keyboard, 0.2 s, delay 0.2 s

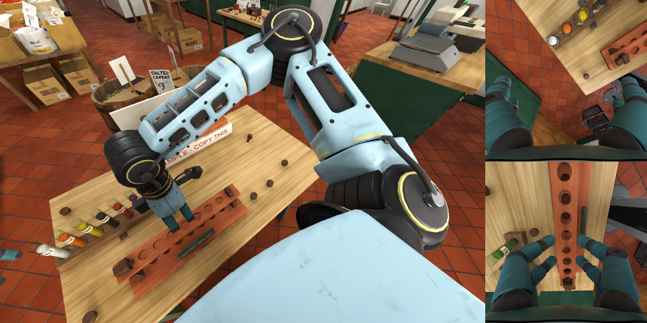R -161 424 165, 0 100 0, 62 0 -78, 30, tips 19 -23 131, 19 23 131, -19 23 131, -19 -23 131. L -471 337 31, 0 100 0, 100 0 6, 112, tips 19 82 121, 19 -82 121, -19 -82 121, -19 81 121. Base. Head -39 52. Camera 589, 0 79 62, 100 0 0

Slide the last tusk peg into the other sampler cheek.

R> x1 B 0 -54 0.0
